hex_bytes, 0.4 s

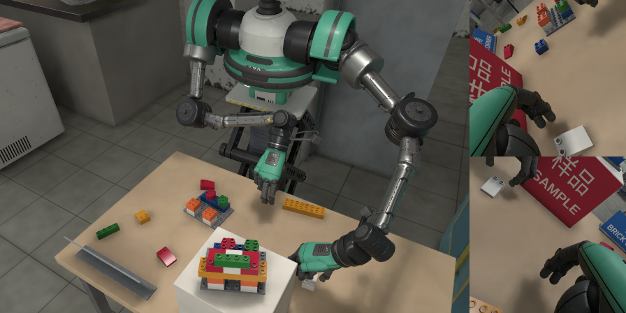R 110 734 732, 1 100 0, -44 0 -90, 45, tips 15 17 124, 24 76 126, 6 77 125, -10 40 65, -22 39 59. L 182 757 482, 0 100 1, 92 0 -39, 44, tips 15 -17 124, 24 -76 125, 6 -77 125, -10 -41 66, -21 -39 59. Base. Camera 812, 0 63 78, 100 0 0

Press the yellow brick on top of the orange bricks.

BBD61D8BF80A7FD6FF8798008008008008008008008008008008008008008008008018048018008008008A7800800800800800800800800800800800800800800800800800800
